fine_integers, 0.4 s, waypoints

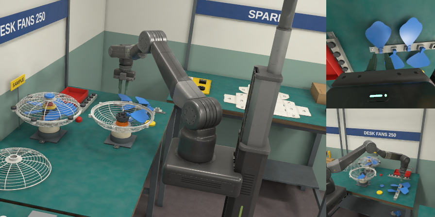R 503 -574 82, 0 6 -100, -100 1 0, 22. Base. Camera 60 1419 865, 10 -92 -39, -98 -15 12
50292,-57396,8244,-21760,21994,660,2174,0,0,0

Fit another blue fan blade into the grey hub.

50329,-57196,3859,-21747,22011,651,2174,-21,14,-1
